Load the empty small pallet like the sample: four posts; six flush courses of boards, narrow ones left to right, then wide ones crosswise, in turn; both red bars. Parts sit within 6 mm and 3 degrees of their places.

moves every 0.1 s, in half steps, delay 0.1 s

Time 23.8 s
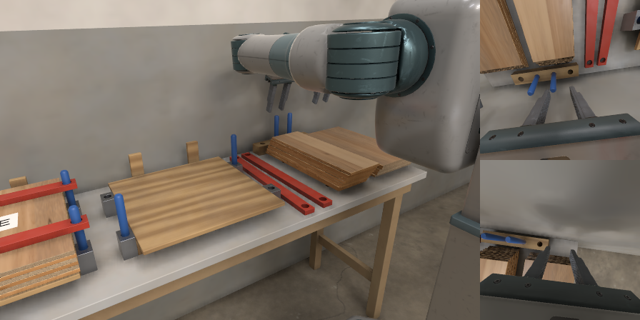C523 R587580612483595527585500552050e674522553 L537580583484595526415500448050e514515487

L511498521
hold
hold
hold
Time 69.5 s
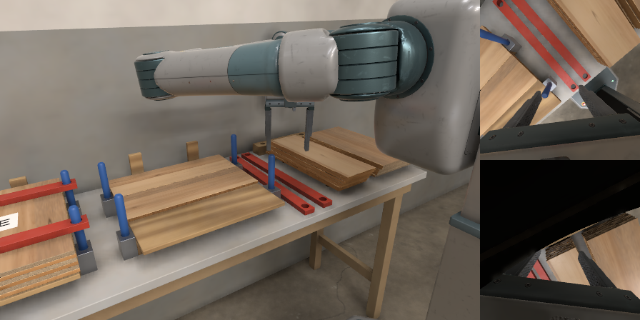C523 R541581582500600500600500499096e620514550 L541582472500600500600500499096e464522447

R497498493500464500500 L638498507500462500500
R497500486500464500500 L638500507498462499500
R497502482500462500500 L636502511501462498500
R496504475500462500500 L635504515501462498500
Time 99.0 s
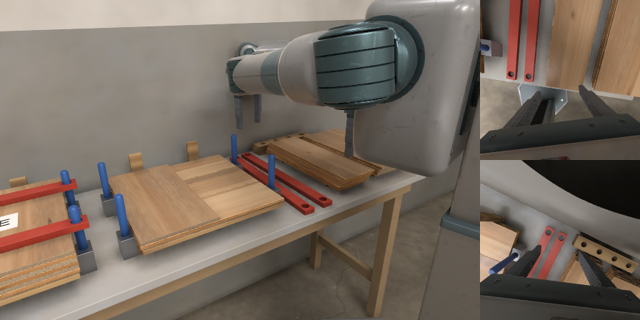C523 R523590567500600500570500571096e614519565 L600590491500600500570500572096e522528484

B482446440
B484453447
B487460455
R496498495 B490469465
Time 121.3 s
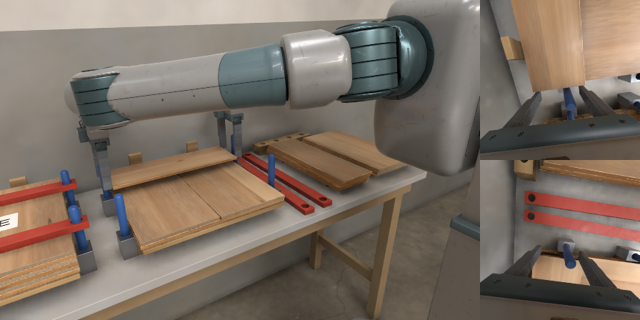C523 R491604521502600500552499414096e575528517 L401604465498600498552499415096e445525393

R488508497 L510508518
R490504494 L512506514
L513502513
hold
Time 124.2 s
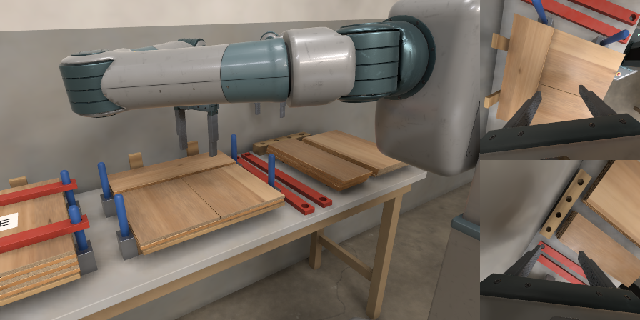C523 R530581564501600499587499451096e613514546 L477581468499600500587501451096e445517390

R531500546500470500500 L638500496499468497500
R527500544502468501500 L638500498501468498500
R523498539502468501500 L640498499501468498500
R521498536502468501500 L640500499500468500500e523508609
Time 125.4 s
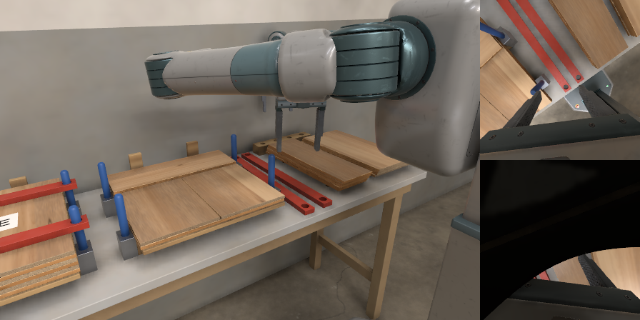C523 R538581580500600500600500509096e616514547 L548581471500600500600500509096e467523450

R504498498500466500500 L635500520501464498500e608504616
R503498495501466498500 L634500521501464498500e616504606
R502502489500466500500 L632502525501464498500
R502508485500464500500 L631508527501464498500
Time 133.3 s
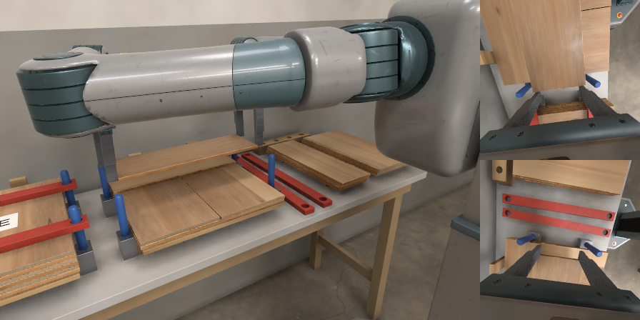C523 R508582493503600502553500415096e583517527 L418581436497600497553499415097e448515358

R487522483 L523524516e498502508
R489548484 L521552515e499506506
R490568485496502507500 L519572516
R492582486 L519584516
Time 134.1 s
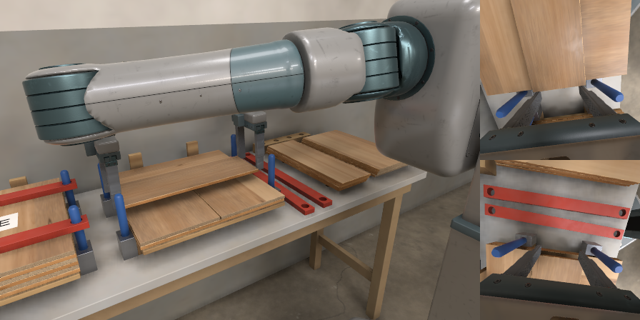C523 R508603492503600501552499414096e585530526 L418603437498600498552499415097e448519359

R487516499 L510516518
R487506499 L510508518
R489504496 L511506516
hold
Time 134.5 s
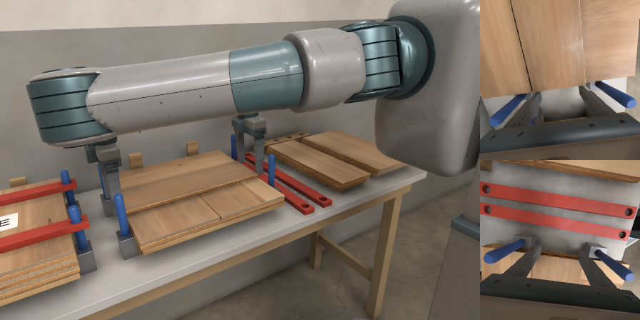C523 R508606494502600501552499414096e585531526 L417606438498600498552500415097e447520361

hold
R492494490
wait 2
R504492498 L503494502
R512486503 L495488497
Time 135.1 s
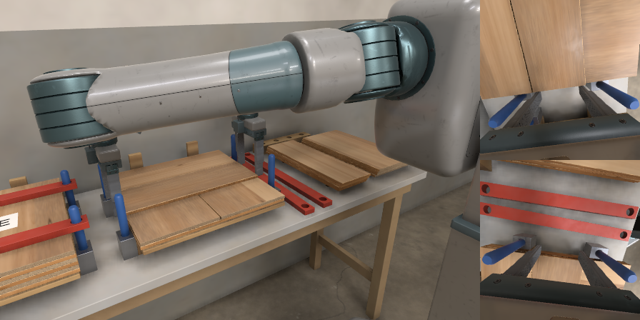C523 R508606494502600501552500414096e585532526 L417606439499600499552500414096e447521361

R516462505 L491462495
R513434505 L492432493501500498500
R507402504 L498400496
R507382504 L504382500
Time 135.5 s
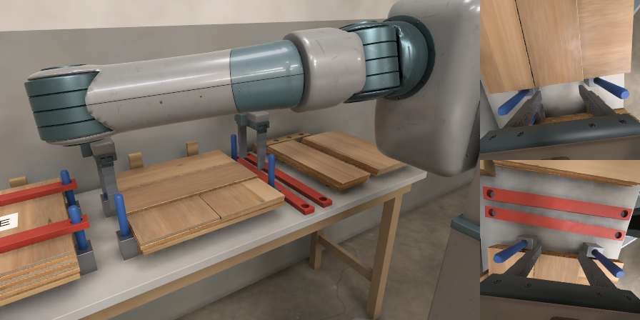C523 R509597494500600500551500414096e587526529 L416597438500600500552500414096e448518359

R521392524500498500500 L523392520
R542416551 L546416544500498500500
R563452582498494499500 L573452565500494500500
R572478601498492499500 L592476573500492500500e489496554
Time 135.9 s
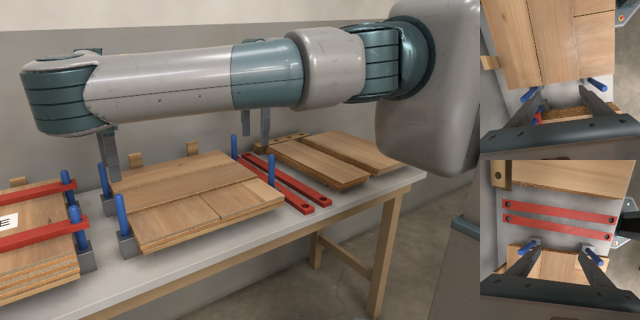C523 R515581502500600500552500415096e594517535 L422581444500600500553500415096e447516362

R578496612498488499500 L604492571498488499500
R576500615500484500500 L609498563500484500500
R573500616500480500500 L617500553500480500500
R570498616501476498500 L623500548501476498500
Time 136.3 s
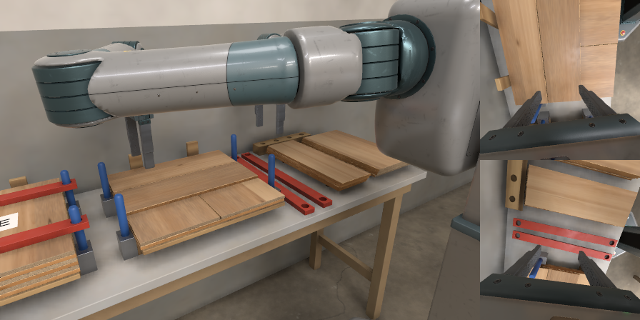C523 R528581522500600499560499420096e610517544 L440581456499600500560500420096e445516371

R565498618501474498500 L630498540501474498500
R559500616503470499500 L635498531501470498500
R551500610502468501500 L637500524501468498500e497506552
R544500603502466501500 L639500517499466497500e497500559
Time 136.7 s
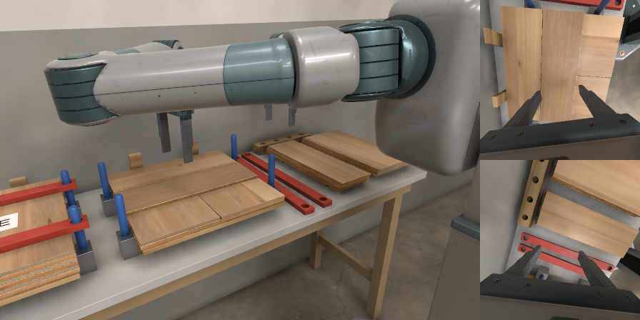C523 R538581542500600499573499432096e623516549 L463581462499600500573501432096e445517379

R536498596500466500500 L639498513499466497500e499504564
R530498590500466500500 L640498511500464500500e502508578
R523498583500464500500 L640498507500464500500
R519500577502464501500 L640500507501464498500
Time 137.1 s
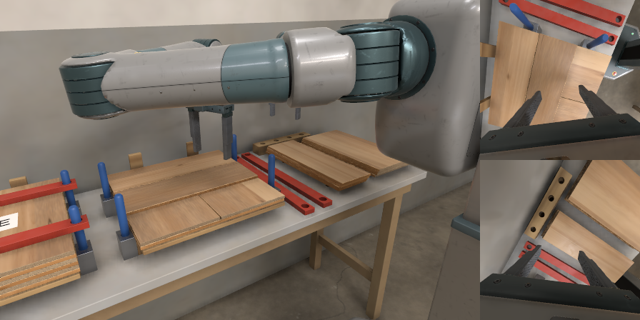C523 R543581559500600499586499449096e628515550 L487581464499600500586501449096e445518391

R515500569502462501500 L639500506499462497500
R509498563503462499500 L640498507499462497500
R504498556503462499500 L640498507498462499500e526510625
R501498549502464501500 L640498507500462500500e535508633
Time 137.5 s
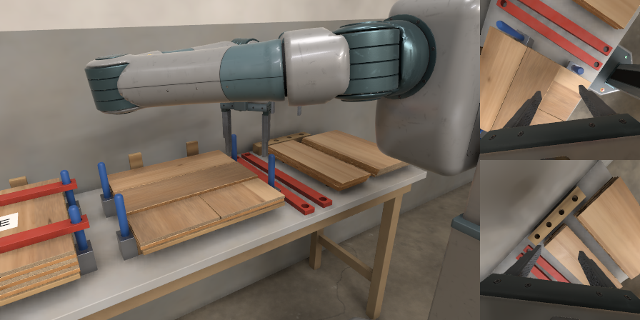C523 R545581570501600499595499470096e627515550 L511581466500600500595500469096e448521410

R498498543502464501500 L639500508500462500500e547510640
R496498537500462500500 L640498511501462498500e563512645
R494498529500462500500 L641498514499462497500
R491500523500460500500 L640498516499460497500
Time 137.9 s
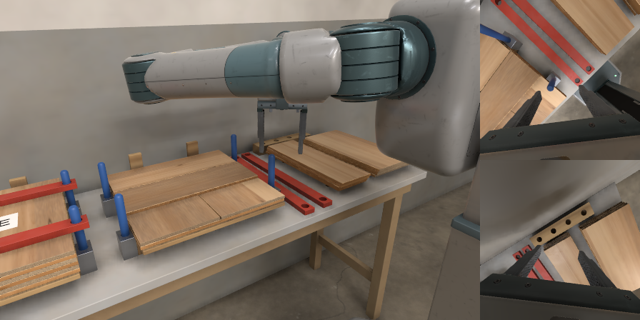C523 R544581578501600499600499492096e624515549 L535581468500600500600500492096e458522436

R490498517502462501500 L638500519501460498500
R488498512502460501500 L637500521500460500500
R485498505502460501500 L637500524500460500500
R484500500502460501500 L637500528501460498500
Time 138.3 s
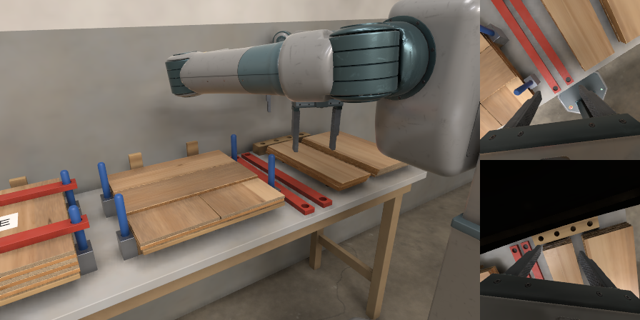C523 R542581580500600500599500516096e620514548 L559582472499600500599501516096e477524461

R485504494500462500500 L635504531501460498500e619510597
R486512489500462500500 L631512534501460498500e620512583
R489532484500462500500 L623532536501462498500
R490554482502466501500 L611554536501466498500
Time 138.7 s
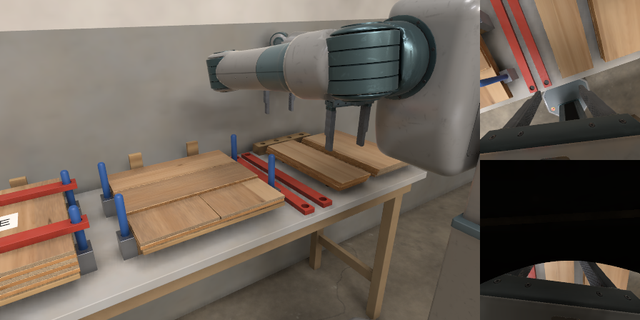C523 R539584579500600500592500539096e618515547 L582584478500600500592500539096e499526477

R493578484502472501500 L587578531501472498500
R495592488500480500500 L561592522501480498500
R498584492 L533584511
R499562495 L514564504
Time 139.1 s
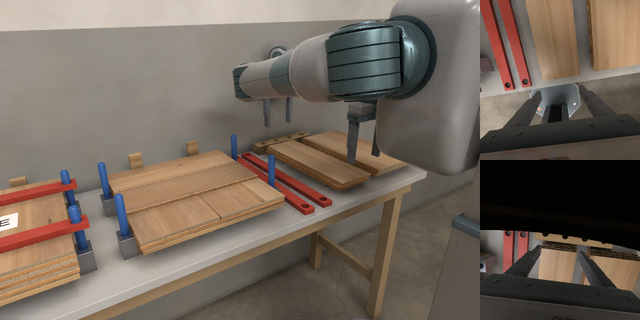C523 R538599577500600500586500552096e617524546 L595598483500600499586501552096e511537481

R499532495 L503536499503498499500
hold
hold
hold
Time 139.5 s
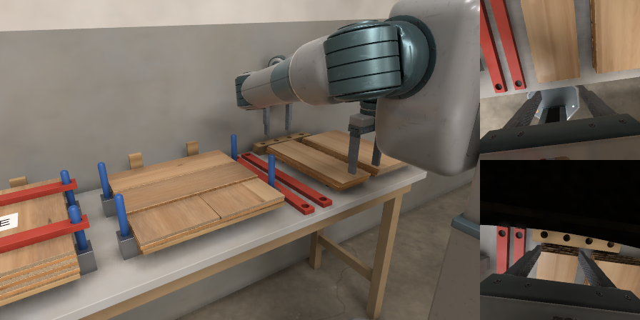C523 R538603577500600500586500552096e617526546 L596603483500600500585500552096e512540480

hold
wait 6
R505514496 L498514499
R506532494 L497532501500502500500
R507554492 L497554501
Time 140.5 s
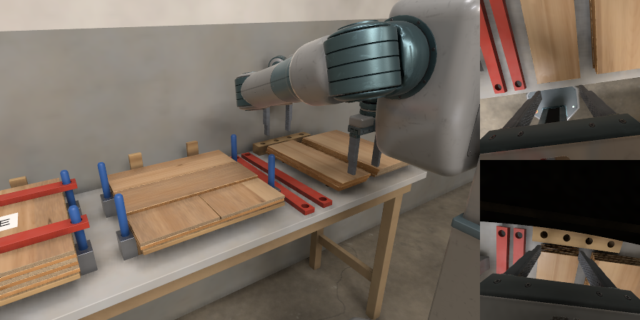C523 R538605577500600500586500552096e617527546 L595605483500600500585500552096e511542480

R504562493 L497562501
R505550491 L496550502
R506528490 L494530506
R506510490 L494512506
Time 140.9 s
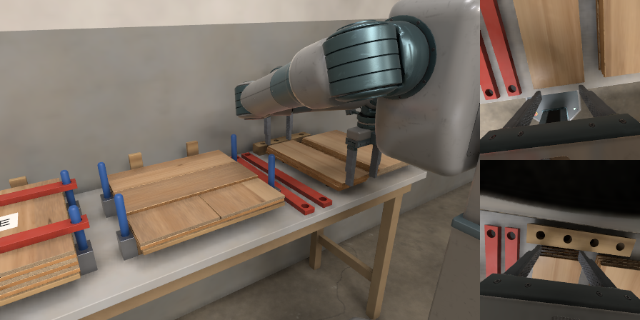C523 R539615576500600500586500552096e617532545 L595615484500600500586500552096e511547477

R506502490 L494504506
R507500484 L491502511
R512498477 L487498518
R513498475 L486498520
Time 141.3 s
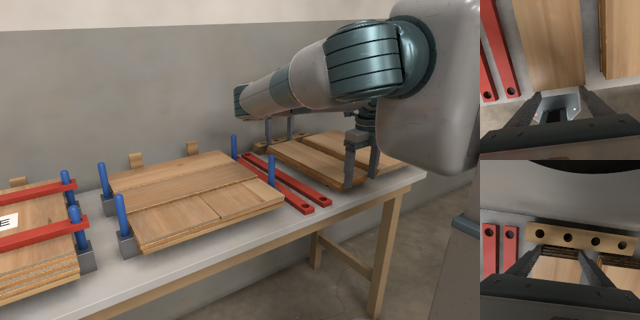C523 R540615575499600501586500551095e620532546 L594615484501600499586500552096e510547477

hold
L485498521
hold
hold
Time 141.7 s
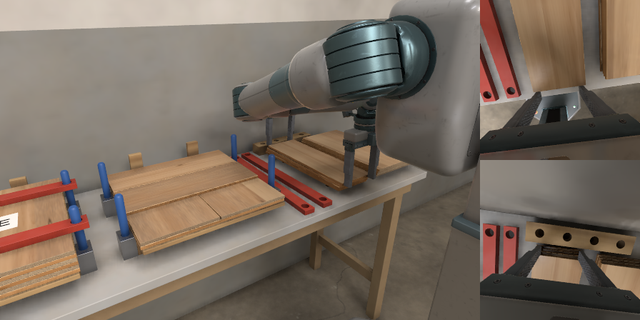C523 R540614575498600503586500551095e621532546 L594615484502600497586500551096e509547477

R510488476 L487482522
R511468474 L487462522
R510434476 L487428522e493444516
R509406473 L485400521
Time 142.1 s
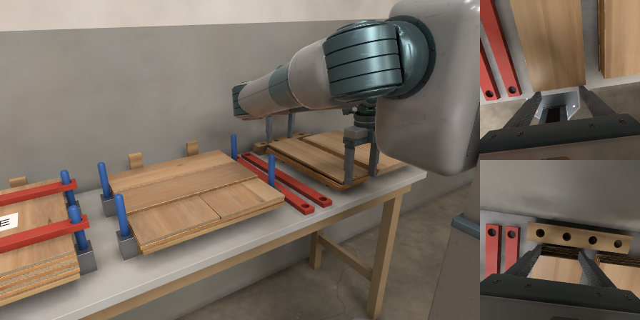C523 R540609575498600504586500551095e622529547 L595610484502600496586500551096e509545478

R508382475 L481376521
R508374475491500495500 L472366516509500505500
R503382479491506495500 L447374508509506505500
R498400480491512495500 L419392499509512505500
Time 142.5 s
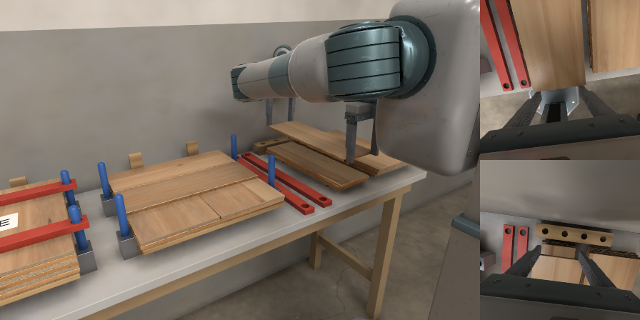C523 R540588576498600504587500550096e623518549 L592589484502600496587500550096e508531481

R492434482491520495500 L388428489510520503500
R489466479491524495500 L368458484510524503500
R488490477490528497500 L357482482510528503500
R489498472490528497500 L354490483510528503500
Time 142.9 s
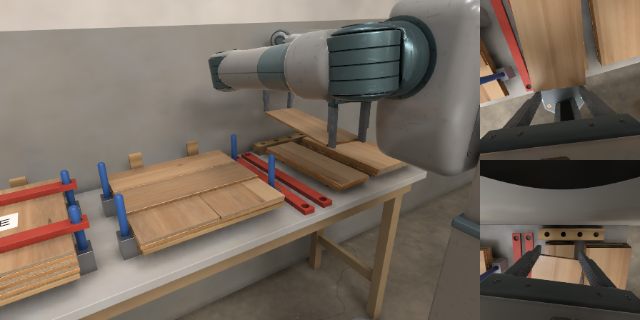C523 R537580577499600505594499534096e619513548 L573581478502600496594500534096e490525471

R489500463489528498500 L357492482510528503500
R489500456489528498500 L358492481510528503500
R488500449489528498500 L360494482510528503500
R487500443489528498500 L360494482511528502500e394486358
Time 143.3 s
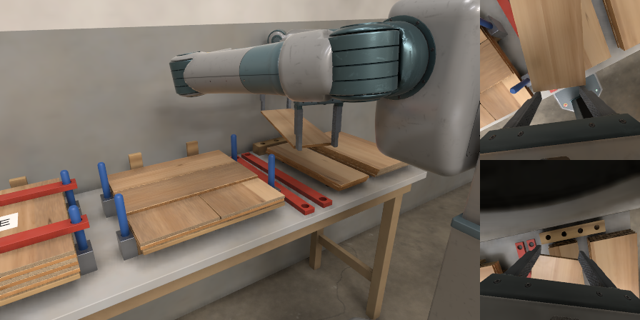C523 R535580576499600505599500514096e617513547 L550581471501600495599500514097e469524452

R487500436489528498500 L362494481511528502500e401484350
R486500429489528498500 L365492480511528502500e411484345
R486502422491528499500 L366494479511528502500e425486341
R486500415490528501500 L369492478511528502500
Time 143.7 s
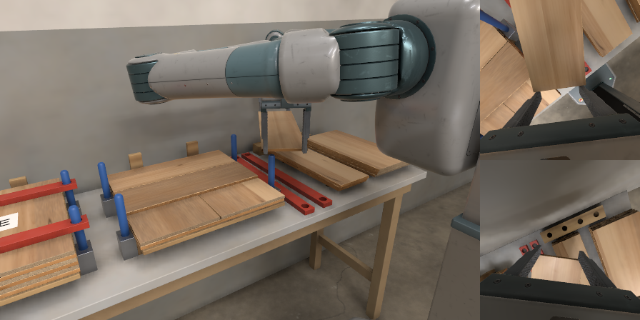C523 R534580569501600504600499493096e616513547 L526581464501600495600499493097e453522425

R484500406490528501500 L370492476511528502500
R484498398490528501500 L371492474512528500500
R484498390492530502500 L373492471510530499500
R483498380491530504500 L374494469510530499500
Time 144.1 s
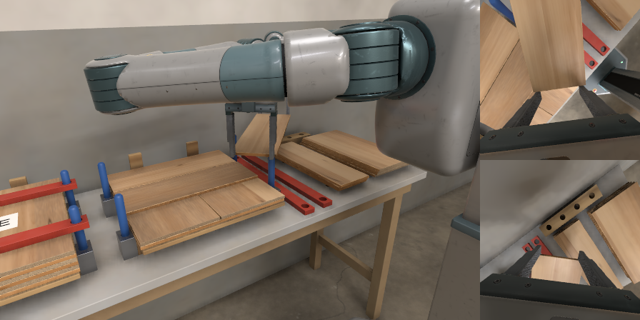C523 R532580558502600504596499473096e616514547 L503581456500600496596498473097e445520397

R481498372491530504500 L378494467509530501500
R480498365491530504500 L382494464509530501500
R480498353491530504500 L385492459510530499500e510478373
R479498343491530504500 L389492455510532499500
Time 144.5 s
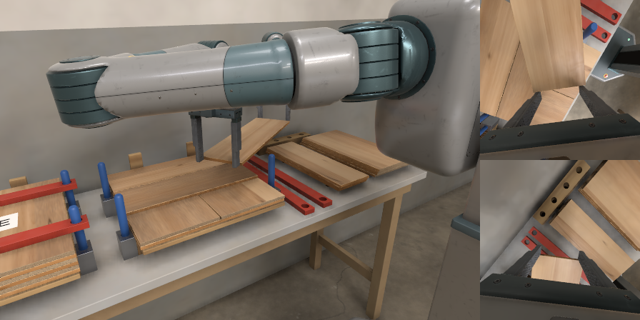C523 R531581540502600504588500453096e614515546 L480581446500600496588498453097e445517372

R478496338490530506500 L396492452510532499500
R477496335490530506500 L404494450508530498500
R475496334491528507500 L414496449508528498500
R474496336491526507500 L424496448507528497500
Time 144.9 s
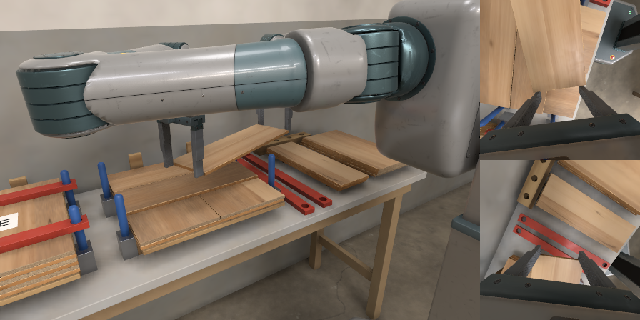C523 R529581516503600504577500436096e607516543 L461581434499600497577499436097e449515352

R476494337491526507500 L433494448507526497500
R476494337491524507500 L440494448507524497500
R475494339491524507500 L448494446507524497500
R476494341491522507500 L456496446507522497500
